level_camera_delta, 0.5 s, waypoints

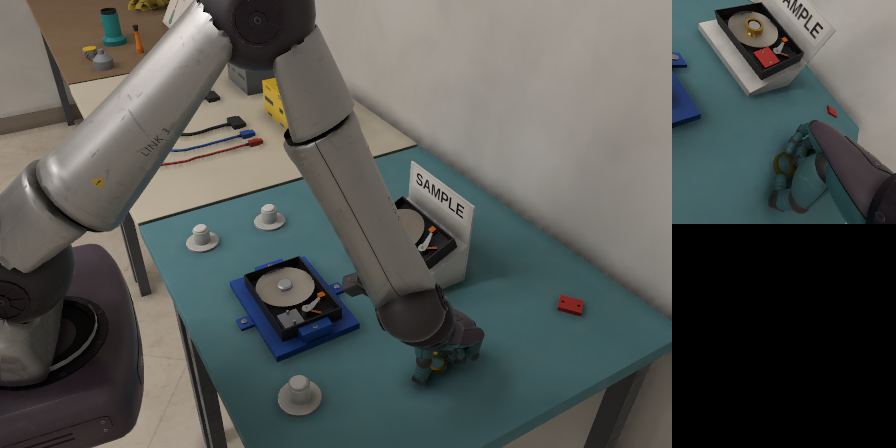R 141 671 590, 0 100 -1, 62 0 78, 19, tips 17 22 106, 17 68 108, 6 43 73, -10 40 65, -21 39 58. Base. Camera 668, 0 58 82, 100 1 0

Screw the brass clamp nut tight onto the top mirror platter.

R490450510501489499483t501505499i501495499m500500494r500500494l501501496 B500500500
